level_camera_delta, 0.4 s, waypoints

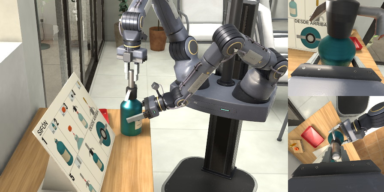R -34 522 1273, 1 100 0, 90 -1 -43, 27. L -40 690 1271, -93 38 -4, -4 0 100, 89. Base. Camera 773, 1 43 90, 100 -3 0

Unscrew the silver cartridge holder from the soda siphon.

R500501499500500500515 L500503500500500500489 B500500500
